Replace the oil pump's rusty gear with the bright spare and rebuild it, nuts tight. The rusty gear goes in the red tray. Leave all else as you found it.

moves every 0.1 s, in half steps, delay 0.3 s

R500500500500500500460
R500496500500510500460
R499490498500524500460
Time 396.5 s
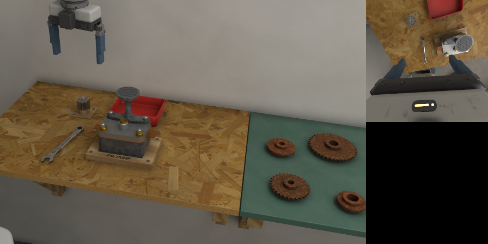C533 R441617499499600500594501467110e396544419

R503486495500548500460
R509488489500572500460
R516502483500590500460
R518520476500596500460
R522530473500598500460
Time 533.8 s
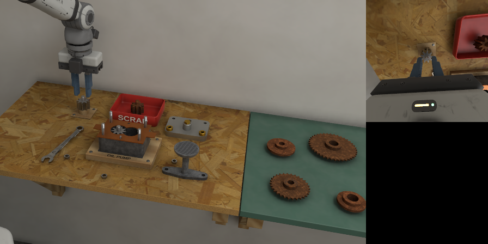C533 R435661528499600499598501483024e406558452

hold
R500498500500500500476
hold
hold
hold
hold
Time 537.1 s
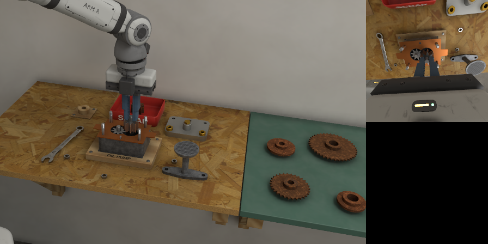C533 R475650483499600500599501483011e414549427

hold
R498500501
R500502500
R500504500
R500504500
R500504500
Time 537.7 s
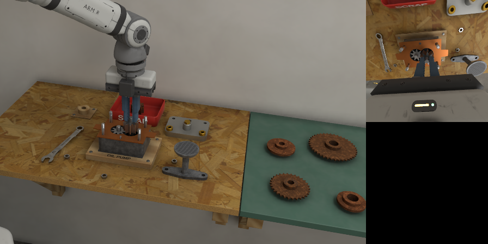C533 R475650484499600500598501483011e414549427

hold
R500502500
hold
R500502500
R500502500
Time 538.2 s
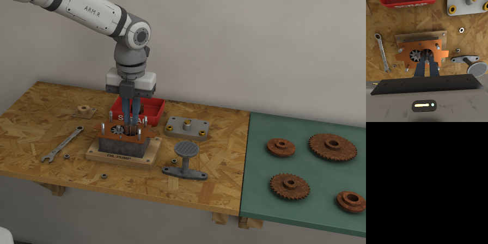C533 R475651484499600500598501483011e415550427

R499504498
R500498500
hold
hold
hold
hold
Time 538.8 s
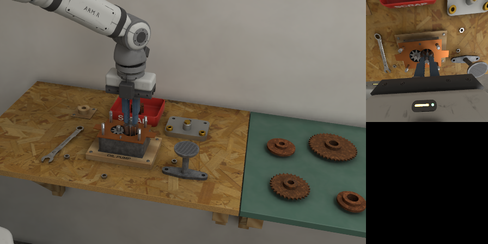C533 R475651484499600500598501483011e415550427

hold
hold
R499500498
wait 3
R498502501
hold
R498504501
R502498499
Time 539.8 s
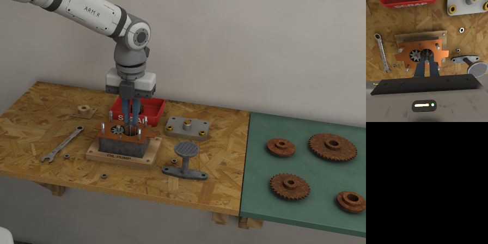C533 R475652484499600500598501483011e415549427

R502494499
hold
hold
hold
hold
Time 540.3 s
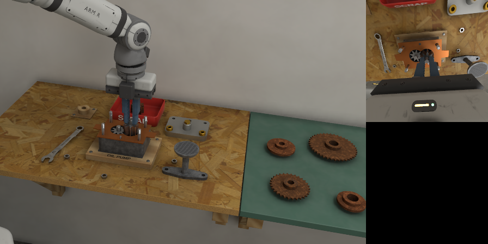C533 R475652484499600500598501483011e415550427

hold
R498498499
hold
R499500498
R500502500
R500502500
hold
R500502500
R500504500
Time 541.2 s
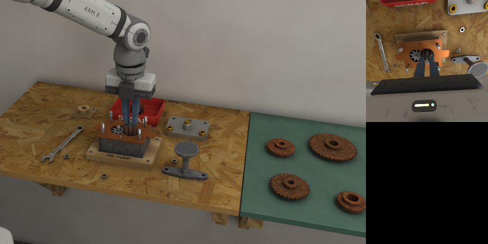C533 R475652483499600500598501483011e415549427

R500506500
R500508500
R500510500
R500510500
R500510500
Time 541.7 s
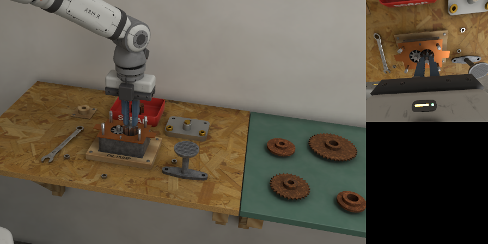C533 R475653483499600500598501483011e415550428

R500510500
R500510500
R500510500
R499508498
R499506498
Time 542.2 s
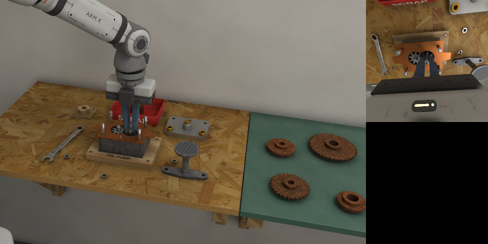C533 R475656484499600500598501483011e416550429

R500504500
hold
R500502500
hold
hold
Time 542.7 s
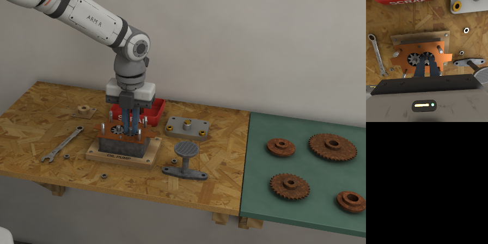C533 R475658483499600500598501483011e417551429

R500498500
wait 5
R500500500500500500510
R500500500500500500508
hold
hold
R500492500500498500500
R500476500500492500500
R513458509500472500540
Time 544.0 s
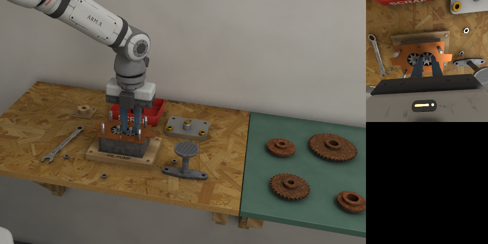C533 R475658483499600500598501483019e417551429

R534446526500444500540
R558454546500426500540
R577476560500422500540
R585496568500424500540
R588502569500426500540
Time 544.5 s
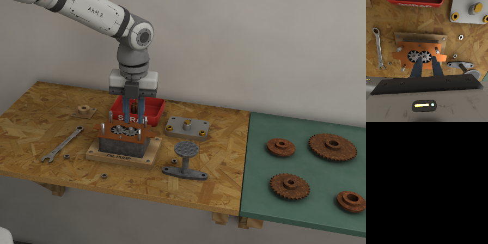C533 R479649487499600500599501510032e419552431

R588506569500424500540
R585514568502420499537
R574538558502416499500
R553566543502412499500
R532576524501426498500
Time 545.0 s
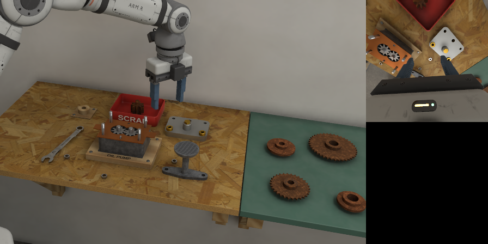C533 R501648504498600499570502571077e437567446

R513562511501456498500
R502534501501480498500
R500514500500494500500
hold
hold
